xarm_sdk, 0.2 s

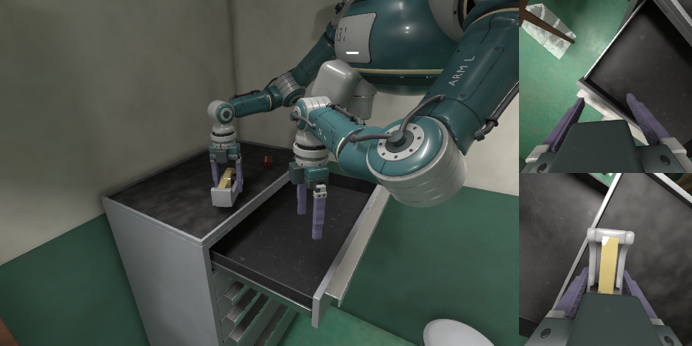R 362 -241 1012, 0 -1 -100, 93 -36 0, 58. L 214 41 1057, 0 0 -100, 0 -100 0, 80. Camera 400 506 1405, -16 -89 -43, -98 20 -5
right.set_servo_cartesian([361.7, -240.7, 1012.0, 179.8, 0.3, 68.9])
right.set_gripper_position(614)
left.set_servo_cartesian([214.1, 41.2, 1056.7, 179.8, -0.2, 0.0])
left.set_gripper_position(850)

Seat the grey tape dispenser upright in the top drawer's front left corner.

right.set_servo_cartesian([329.0, -189.4, 1013.0, 180.2, 0.1, 62.9])
right.set_gripper_position(509)
left.set_servo_cartesian([191.0, 85.0, 1048.1, 179.2, -1.9, -3.0])
